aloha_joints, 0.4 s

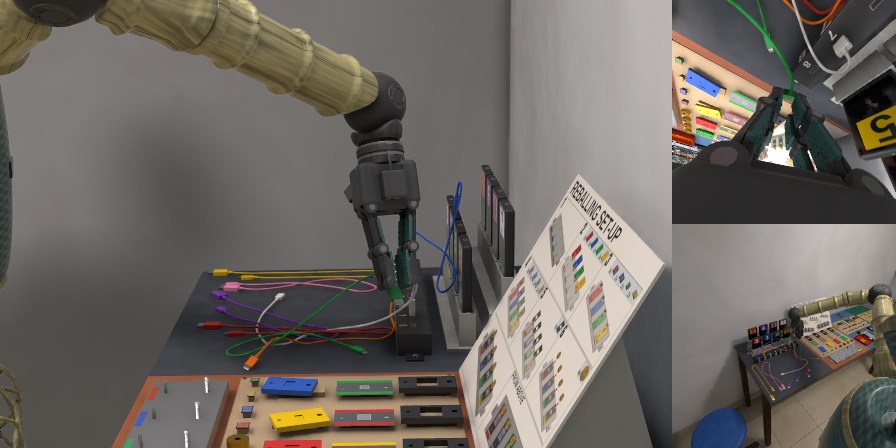R joints 138 56 27 106 -90 -78 -54, 694 -540 113, 0 -39 -92, 100 1 0, 15. Torso joints 565. Base. Camera 284 -1889 521, 23 94 -23, 97 -24 -3
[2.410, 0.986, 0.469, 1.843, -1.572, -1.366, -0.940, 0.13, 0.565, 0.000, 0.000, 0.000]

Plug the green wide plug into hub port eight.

[2.392, 1.007, 0.511, 1.755, -1.408, -1.384, -0.794, 0.00, 0.564, 0.000, 0.000, 0.000]
